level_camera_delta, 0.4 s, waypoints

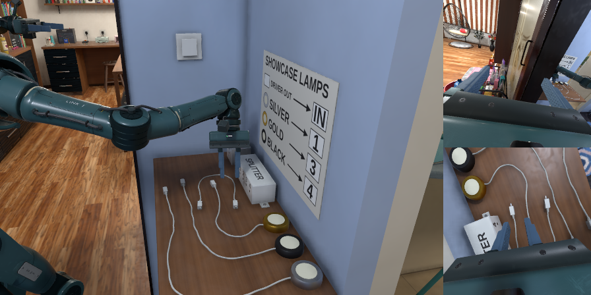R 22 455 817, 2 92 -38, -100 0 -5, 31. L -639 104 1331, 100 7 5, 5 -1 -100, 110. Base. Camera 1400, 0 42 91, 100 0 0

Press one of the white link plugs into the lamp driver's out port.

R513551478500500500500 L500500500 B500500500
